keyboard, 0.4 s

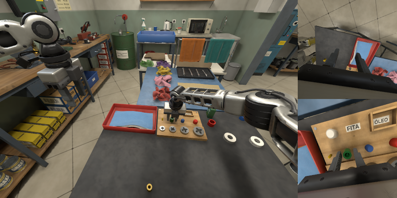R 138 513 446, 1 99 14, 99 0 -11, 36. L -253 246 311, 1 100 0, 10 0 99, 50. Base. Head 0 39. Camera 544, 0 63 78, 100 0 0

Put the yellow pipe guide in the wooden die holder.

R> a1 r19 s3
